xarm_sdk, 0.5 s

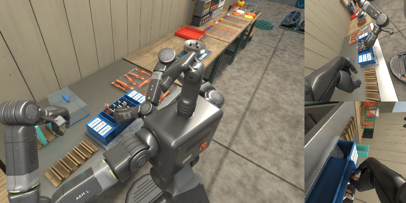R 354 94 986, 78 -10 -62, 13 99 0, 2, tips 16 35 125, 16 59 126, 7 44 68, -10 41 61, -22 40 55. L 262 379 1178, 0 0 -100, -64 77 0, 10, tips 15 -29 124, 16 -65 126, 6 -43 74, -10 -40 66, -21 -40 59. Base. Camera -263 421 1753, 54 -50 -68, -63 -78 7
right.set_servo_cartesian([353.8, 93.8, 985.8, 179.7, 52.0, 172.5])
right.set_gripper_position(15)
right.move_thumb(15.5, 34.6, 124.7)
right.move_index(15.6, 58.8, 125.8)
right.move_middle(6.6, 43.7, 67.9)
right.move_ring(-9.6, 41.2, 60.8)
right.move_little(-21.7, 40.0, 55.2)
left.set_servo_cartesian([261.7, 379.3, 1178.2, 179.9, 0.1, -140.2])
left.set_gripper_position(91)
left.move_thumb(14.8, -28.6, 124.3)
left.move_index(15.5, -64.6, 125.8)
left.move_middle(6.4, -43.3, 74.3)
left.move_ring(-9.7, -39.9, 66.0)
left.move_little(-21.4, -39.5, 59.1)
base.move(0.0, 0.0, 0.0)

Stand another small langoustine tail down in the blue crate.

right.set_servo_cartesian([353.0, 94.7, 987.2, 179.0, 51.9, 172.5])
right.set_gripper_position(0)
right.move_thumb(16.0, 39.2, 123.6)
right.move_index(16.1, 54.6, 124.7)
right.move_middle(6.5, 43.6, 67.6)
right.move_ring(-9.6, 41.3, 60.6)
right.move_little(-21.4, 40.0, 55.1)
left.set_servo_cartesian([261.4, 379.7, 1180.7, 179.9, 0.2, -140.2])
left.set_gripper_position(95)
left.move_thumb(14.7, -28.4, 124.3)
left.move_index(16.1, -64.8, 125.8)
left.move_middle(6.3, -43.3, 74.5)
left.move_ring(-9.8, -40.6, 65.5)
left.move_little(-21.2, -39.5, 58.5)
